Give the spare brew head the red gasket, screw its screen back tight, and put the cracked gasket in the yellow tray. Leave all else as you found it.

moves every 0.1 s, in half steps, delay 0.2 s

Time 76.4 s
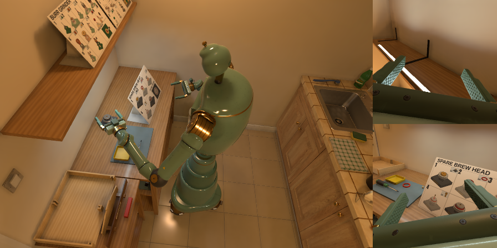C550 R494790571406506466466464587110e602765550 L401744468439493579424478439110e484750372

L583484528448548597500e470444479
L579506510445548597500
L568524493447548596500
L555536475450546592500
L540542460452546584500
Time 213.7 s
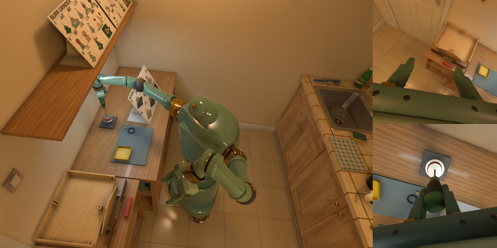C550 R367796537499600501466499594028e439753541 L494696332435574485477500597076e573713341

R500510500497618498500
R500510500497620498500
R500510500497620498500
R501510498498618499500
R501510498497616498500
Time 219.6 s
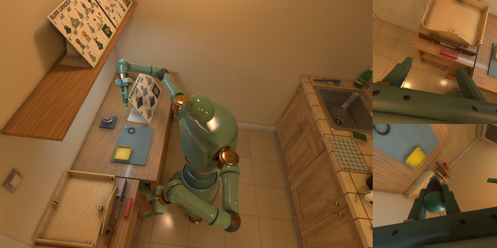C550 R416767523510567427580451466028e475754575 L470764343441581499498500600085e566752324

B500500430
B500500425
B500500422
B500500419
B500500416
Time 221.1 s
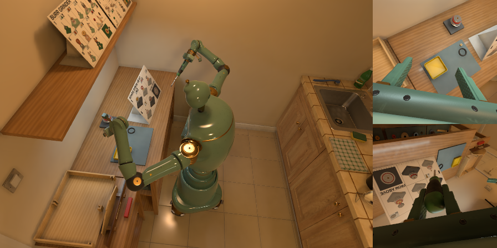C550 R512767610450567445526451417028e589754598 L408764454461581544575500566085e456752367

B500500432
B500500436
B500500442
B500500448
B500500454
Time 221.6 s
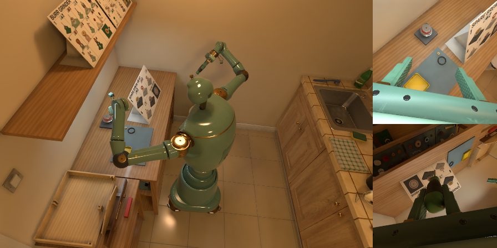C550 R554767617437567461502451413028e628754582 L411764495475581553590500543085e432752402

B500500460
B500500467
B501500474
B501500482
B500500489
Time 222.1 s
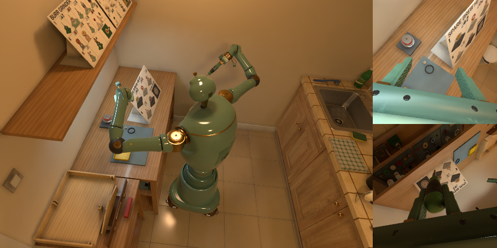C550 R573767616432567469491451413028e641754573 L416764513482581556595500531085e425752417

hold
hold
hold
hold
hold
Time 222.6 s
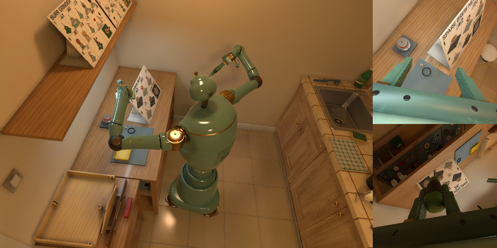C550 R577767615432567471488451414028e645754570 L417764517483581556596500528085e424752422

L500516500
L500538500498500499500
L499572502496502499500
L497598503496502499500
L496618502496502499500
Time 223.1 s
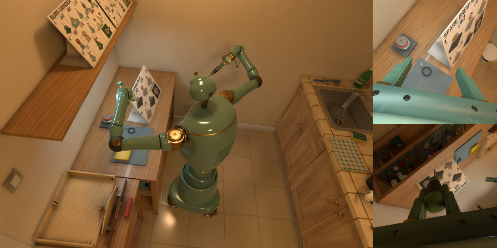C550 R577767615432567471488451414028e645754570 L417769517484581556596500528085e424754421

L496624502496502499500
L497626503496504499500
L497624503496502499500
L496624505496502499500
L497624503495502496500
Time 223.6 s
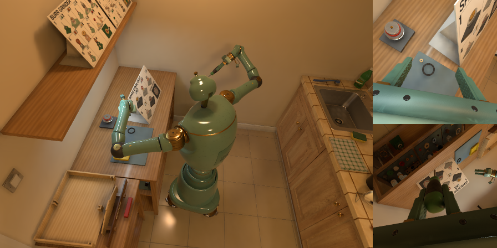C550 R577767615432567471488451414028e645754570 L416801518486584552597501525085e425766419

L497620503497502497500
L497614503497502500500
L499598502497502500500
L500580500
L500554500
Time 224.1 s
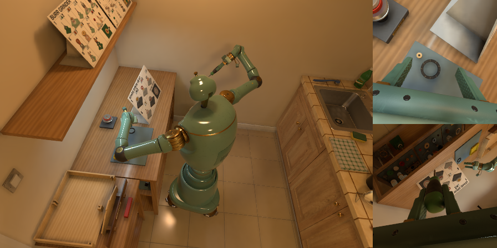C550 R577767615432567471488451414028e645754570 L415835520488586549597500523085e428781421

L500532500
L498514499
hold
hold
hold
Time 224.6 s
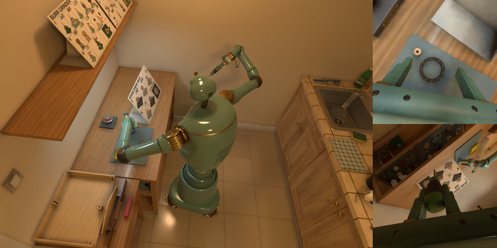C550 R577767615432567471488451414028e645754570 L415843519488587549597500523085e429785422

hold
hold
L500498503
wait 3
L501508498500500500493
L501518498
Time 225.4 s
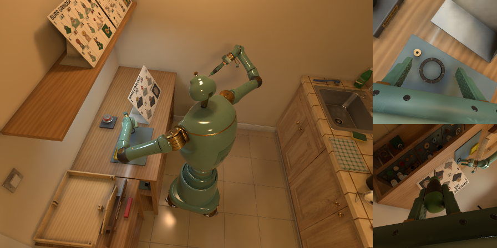C550 R577767616432567471488451414028e645754570 L415843520488587549597500523085e429785422

L500528497
L500532497
L501526498
L501516498
L500506500
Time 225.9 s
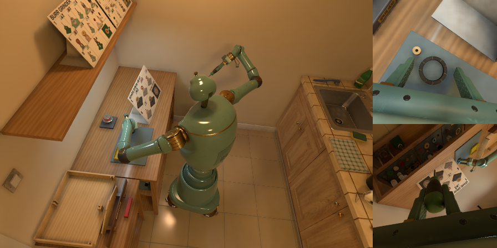C550 R577767615432567471488451414028e645754570 L415850520488587549597500523078e430788423

L500502500500500500460
L501500498500500500460
L501498498500500500460
L500498500500500500490
L500496500500500500490
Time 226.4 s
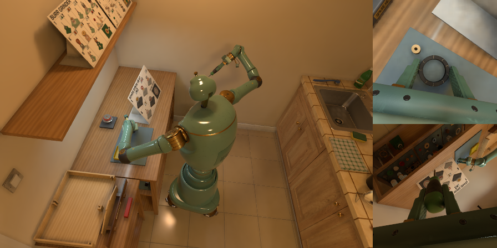C550 R577767616432567471488451414028e645754570 L415851520488587549597500523057e431789423

L500488500500500500490
L500474497
L498454490
L496444476500498500500
L493452445500494500500
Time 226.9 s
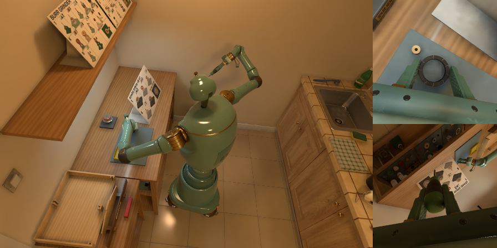C550 R577767616432567471488451414028e645754570 L415848520488587549597500523057e430788422

L489470413500488500500
L485484386500486500500
L484492375498486499500
L482496371500486497500
L484498372501484498500
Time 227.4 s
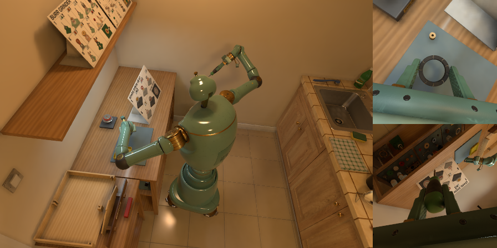C550 R577767615432567471489451414028e645754570 L412838499484586547595501532057e433776400

L486500382500486500500
L487502399498490499500
L490506430
L495506459500498500500
L497504482
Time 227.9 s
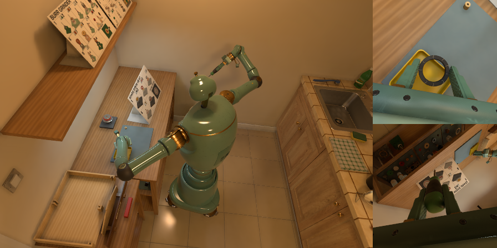C550 R577766615432567471488451414028e645754570 L408838471479587546591500542057e441762383

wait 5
L501500498
hold
hold
L500500500
hold
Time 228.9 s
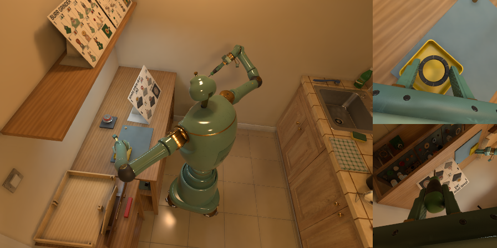C550 R577767615432567471488451414028e645754570 L408839466479587545590500543057e443759381

Re496512505 L500502500
L501508498
L501518498
L501532498
L503546497
L501542498
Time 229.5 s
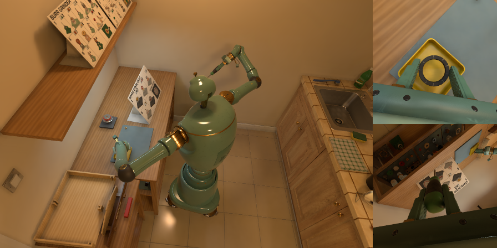C550 R577766615432567471488451414028e645756570 L408843466479587545591500542057e442761382

L501532498
L500518500
L500510500500500500514
L500506500500500500507
hold
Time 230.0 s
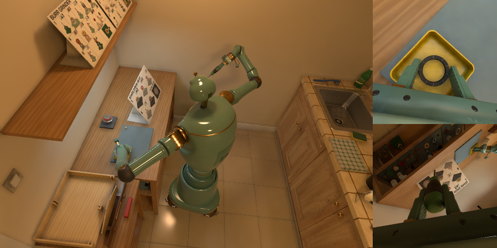C550 R578766615432567471488451414028e645756570 L408850466478586545591500543058e441765383

hold
hold
hold
R485500490503496503500 L501492498
R468500479509490505500 L501478498
R443502459518482510500 L499448502500498497500
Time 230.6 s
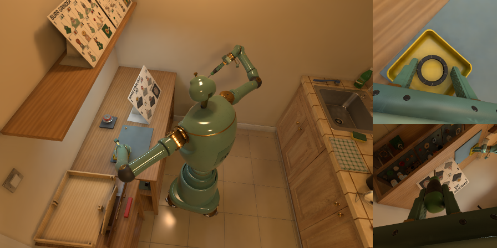C550 R577767615432567471489451414028e645756570 L408850466478586546591500542064e441765383

R422504444525476513500 L499426504498494493500
R407506434530472517500 L501414514494482482500
R402506430532470518500 L504412527488470467500
R398506429532468518500 L507412539484456450500
R398506429532468518500 L509410549482446441500
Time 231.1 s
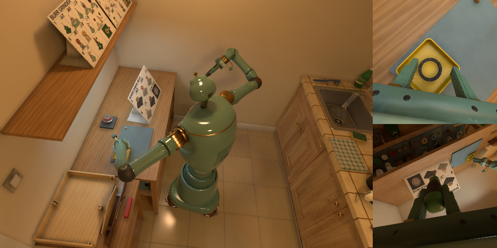C550 R559768602431566471511470405028e645757570 L408834468482589541586494551064e441761383

R398508429532468518500 L512406554480442437500
R399508427530468520500 L515404557478440435500
R399506427532468521500 L515402557478440435500
R399506427533470520500 L514402558478440435500
R399506427532470518500 L514400561478440435500
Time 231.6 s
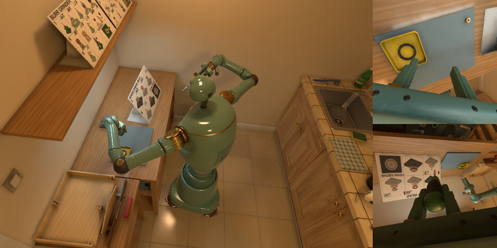C550 R535770586429564470538498408028e639756577 L410812479513596526546471584064e431769399

R398506426532468518500 L513400563478440435500
R399506427533468520500e401484553 L513400563480442437500
R401506426533470520500 L513404560481444438511
R399504427533470520500 L515426554484452448500
R398506426532468518500 L519452547488464461500
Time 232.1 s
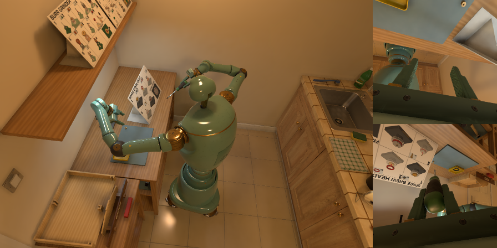C550 R505773565428561467562534429028e613752594 L414783496555578529474483595066e423765427

R399508427533468517500 L519482531492478478500
R399508427534470518500e369482511 L514500517498490490500
R399504424533470520500e369478498
R399506427533470520500e371482487 L504502501
R399506427532468518500e374486477
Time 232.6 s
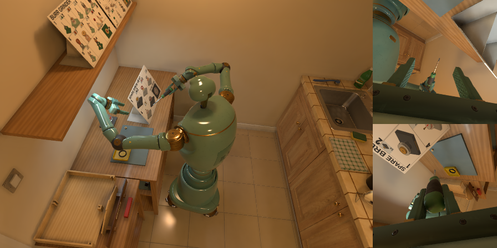C550 R481775548429561465570558459028e586750599 L418775505565566537451500587075e423767432

R399506427533468520500e376488465
R398506429533470520500e384484456
R400506430533470520500
R404506431532472518500
R410506436529474519500
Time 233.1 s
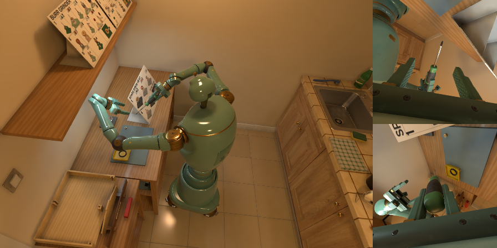C550 R455777529430560462565576498028e553745592 L418776505565566537450500587075e423768432

R433504452523480513500
R457502470515486510500
R480498486
hold
hold
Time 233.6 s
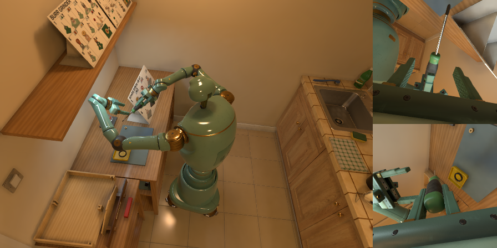C550 R435779514431560460552580530028e532745578 L418776505565566537450500587075e423768432

hold
hold
hold
R502498501
hold
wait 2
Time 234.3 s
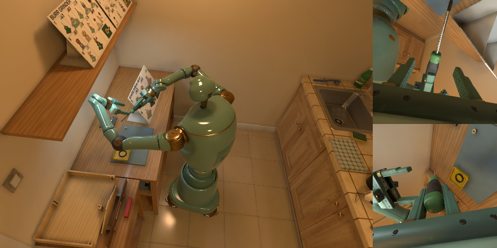C550 R434779514430560460552580530028e532745578 L418776505566566537450500587075e423768432

L507504504500500500485
L515512510
L526522516
L530528520
L533530520
L530528517
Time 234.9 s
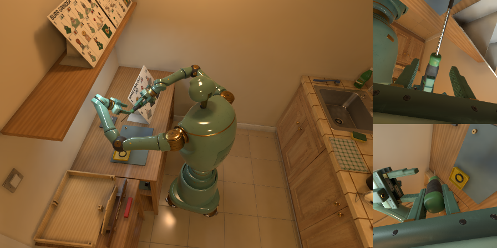C550 R434779514430560460552580530028e532745579 L422779508566566537451500587060e423771432

L524520512
L515512507
hold
L503500500500500500460
L501500498500500500460
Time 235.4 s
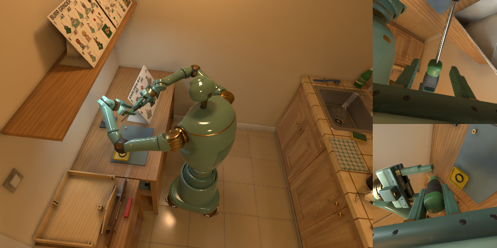C550 R434779514430560460552580530028e532745579 L428785511565566537450500587060e425777433

L501500498500500500460
L501498498500500500470
hold
hold
R503500500500500500540
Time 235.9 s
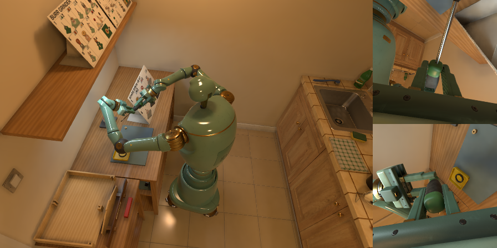C550 R434779514430560460552580530028e532745579 L428785511566566537450500587027e425777433

R503500500500500500540
R502500501500500500540
R500498500500500500511
hold
hold
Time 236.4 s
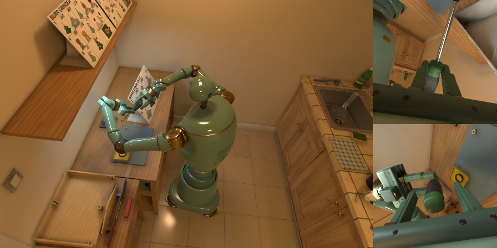C550 R435779514430560460552580529075e532745579 L428785511566566537450500587026e425777433

R503498500
R512490505
R524480512
R545464524e541470526 L498502499
R564454532500500500535e559466536 L495506496
R585454539 L492514488502506501500
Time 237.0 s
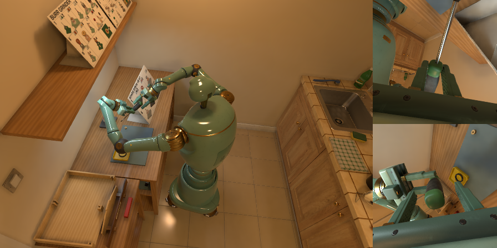C550 R438776516430560460552580529075e536742582 L428785511566566537450500587026e425777433

R598462542 L491524480502514504500
R606474544 L497538466507534511500
R606482541501498498500 L508552452510554516500
R585490529 L516562443513570521500
R556494517 L520568438514580524500
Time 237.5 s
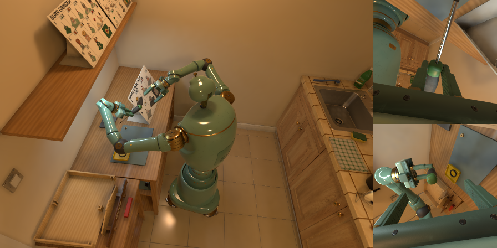C550 R461767527430559461552580529110e560738594 L426792506568568528467495594026e424775431

R526498509 L518570434514584524500
L517570436514584524500
L515570437516584524500
L514570439517584524500
L514570439517584524500
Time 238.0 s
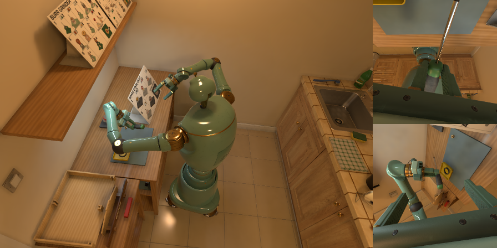C550 R471766531430560460552580530110e568739596 L431811489558581490540483590026e424770427

L512568442515584526500
L510568444515582526500
L512568448515580523500
L511566452515576520500
L509564461512566517500
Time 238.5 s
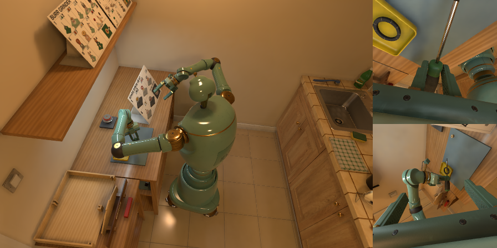C550 R471766531431560460552580530110e568739596 L433828475525592471590488541026e424770420

L508562475508542512500
L505560488505522507500
L501548496
L501536498502502501500
L500520500
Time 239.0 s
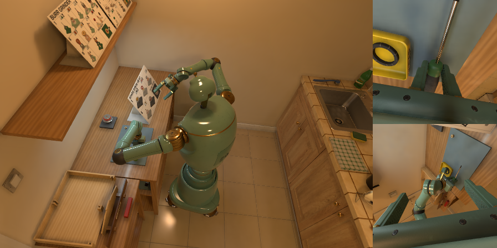C550 R471766531431560460552580530110e568739596 L435845467499596474600499492026e427774412

L500510500
L500502500
hold
hold
L500500500500500500534
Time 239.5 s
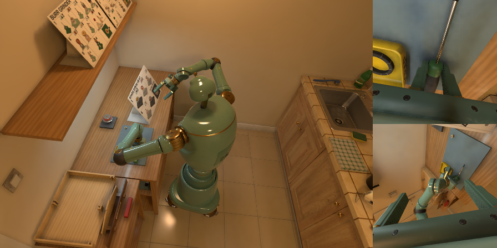C550 R471766531431560460552580530110e568739596 L435851467498597474600500492026e427776413

hold
hold
R501498498 L501500498
L501492498
L500480500
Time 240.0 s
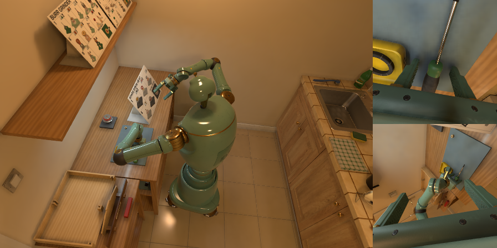C550 R471766531431560460552580530110e568739596 L435851467498597474600500491060e427776413

L500462500503500500500
L503442500507502498500
L506436499515506494540
L507442501529512490540
L510452500541518485540
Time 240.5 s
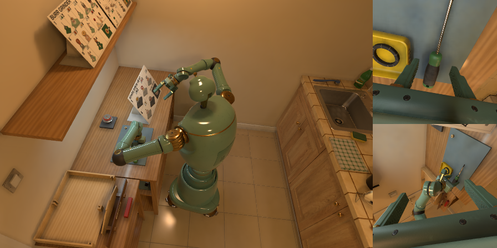C550 R471766531431560460552580530110e568739596 L436840467499598480599499489060e428771408

L514460499549522481520
L516462500552524481500
L517460501555524481500
L517460501556522479500
L517458498556522479500
